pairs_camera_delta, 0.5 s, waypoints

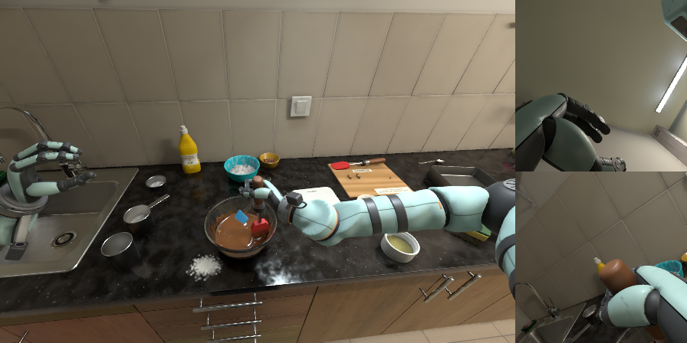R -49 53 486, -99 12 7, -2 -62 78, 0, tips 11 55 90, 18 37 62, 4 32 57. L -291 -8 332, 95 -22 23, 0 71 70, 30, tips 13 -18 104, 18 -61 106, 3 -60 105. Base. Head -6 33. Camera 565, 1 -81 -59

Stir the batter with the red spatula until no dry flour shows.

R: position x=+1 y=-8 z=+10 rotation rx=+0.8 ry=+0.8 rz=-0.1 thumb thumb_x=+4 thumb_y=+23 thumb_z=-21 index index_x=-1 index_y=-4 index_z=-7 middle middle_x=+0 middle_y=+2 middle_z=-4 | L: position x=+0 y=+0 z=+0 grip=-1 thumb thumb_x=+0 thumb_y=+0 thumb_z=+0 index index_x=-1 index_y=+0 index_z=+0 middle middle_x=+0 middle_y=-1 middle_z=+0 | base forward=+0 left=+0 turn_left=+0.0 | head pan=+0.1 tilt=+0.0
